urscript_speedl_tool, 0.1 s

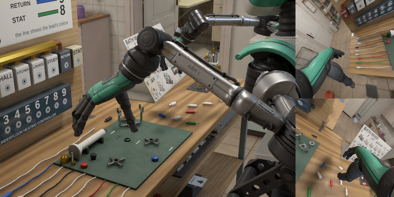R 93 455 1480, 1 100 0, -77 0 64, 58, tips 15 10 124, 24 83 125, 6 83 125, -10 41 66, -21 39 60. L -91 375 790, -1 100 0, 100 1 -1, 96, tips 15 12 123, 21 -106 124, 4 -106 125, -13 -107 122, -28 -104 102. Base. Camera 648, 0 36 93, 100 0 0

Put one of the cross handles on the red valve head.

speedl(in_tool([0.239, -0.051, -0.002, -0.02, 0.01, -0.30]), a=5) # right
rq_move(101) # right
set_thumb([0.000, 0.000, 0.000]) # right
set_index([0.000, 0.000, 0.000]) # right
set_middle([0.000, 0.000, 0.000]) # right
set_ring([0.000, 0.000, 0.000]) # right
set_little([0.000, 0.000, 0.000]) # right
speedl(in_tool([0.000, 0.000, 0.000, 0.00, 0.00, 0.00]), a=5) # left
rq_move(0) # left
set_thumb([0.000, 0.000, 0.000]) # left
set_index([0.000, 0.000, 0.000]) # left
set_middle([0.000, 0.000, 0.000]) # left
set_ring([0.000, 0.000, 0.000]) # left
set_little([0.000, 0.000, 0.000]) # left
set_base([0.000, 0.000, 0.00])
